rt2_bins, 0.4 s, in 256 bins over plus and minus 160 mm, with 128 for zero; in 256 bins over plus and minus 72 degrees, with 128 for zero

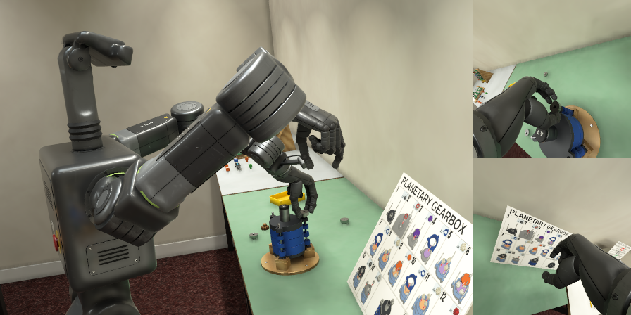R 415 -241 353, 0 0 -100, 70 -71 0, 21, tips 15 22 124, 15 72 126, 6 44 74, -10 40 66, -22 39 59. L 530 35 140, 0 -1 -100, -94 -33 1, 27, tips 15 -26 124, 23 -68 125, 6 -68 126, -10 -41 64, -22 -39 59. Base. Camera -137 -1047 628, 40 88 -24, 89 -44 -12

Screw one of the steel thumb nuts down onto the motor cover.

0 128 127 128 128 128 128 198 128 128 128 128 128 128 128 128 128 128 128 128 128 128 128 128 128 128 129 127 160 183 128 128 128 128 128 128 128 128 128 128 129 129 128 128 128 128 128 128
